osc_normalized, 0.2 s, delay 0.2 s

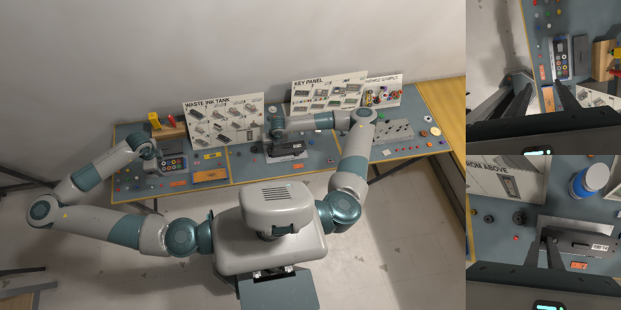R 499 -182 70, 0 0 -100, 0 -100 0, 17. L 413 370 262, 0 0 -100, 100 0 0, 60. Base. Camera 12 99 1265, 38 -5 -92, -16 -99 -1

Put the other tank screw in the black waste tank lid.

[-0.062, -0.105, 0.068, 0.000, 0.000, 0.000, 0.73, 0.000, 0.000, 0.000, 0.000, 0.000, 0.000, 0.06, 0.000, 0.000, 0.000]
